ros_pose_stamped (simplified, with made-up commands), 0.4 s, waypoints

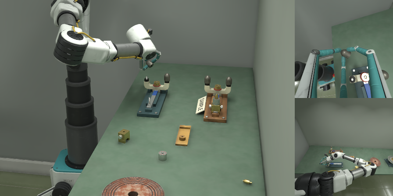R 350 -63 127, 9 77 -64, 65 -53 -54, 22, tips 0 -16 198, 16 8 199, -16 8 199. Base. Camera 480 -2004 795, -6 91 -40, 100 7 -1
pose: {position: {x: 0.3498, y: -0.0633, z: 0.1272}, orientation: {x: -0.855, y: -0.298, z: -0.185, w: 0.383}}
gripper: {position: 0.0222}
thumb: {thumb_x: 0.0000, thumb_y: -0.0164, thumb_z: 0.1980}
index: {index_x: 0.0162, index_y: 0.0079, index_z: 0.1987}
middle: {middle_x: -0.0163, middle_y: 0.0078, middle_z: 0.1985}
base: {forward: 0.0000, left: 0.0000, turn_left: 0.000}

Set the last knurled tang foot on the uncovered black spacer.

pose: {position: {x: 0.3469, y: -0.1304, z: 0.1334}, orientation: {x: -0.814, y: -0.001, z: -0.088, w: 0.574}}
gripper: {position: 0.0073}
thumb: {thumb_x: 0.0000, thumb_y: -0.0104, thumb_z: 0.1963}
index: {index_x: 0.0031, index_y: 0.0022, index_z: 0.1942}
middle: {middle_x: -0.0024, middle_y: 0.0037, middle_z: 0.1945}
base: {forward: -0.0001, left: 0.0005, turn_left: 0.000}
